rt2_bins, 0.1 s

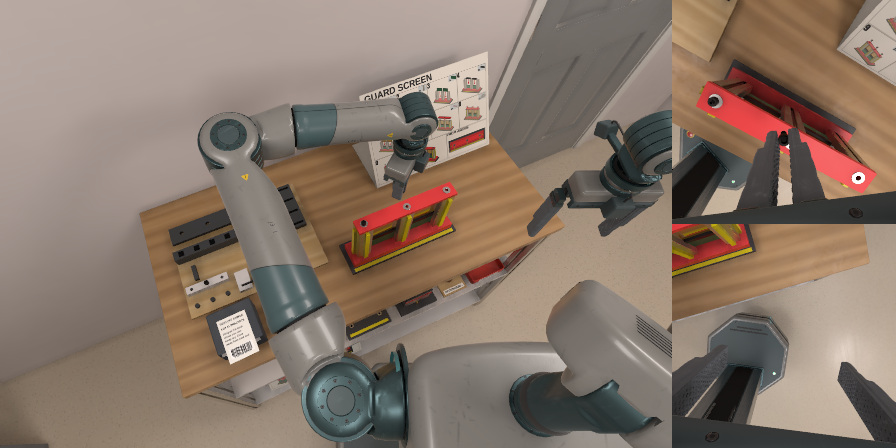R 380 -204 378, 0 0 -100, 0 -100 0, 128. L 547 102 257, 0 1 -100, 88 -47 0, 12. Base. Camera 24 229 1084, 46 3 -89, 1 -100 -3

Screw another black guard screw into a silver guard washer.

0 128 128 128 128 128 128 0 133 110 130 128 128 136 255 128 128 128
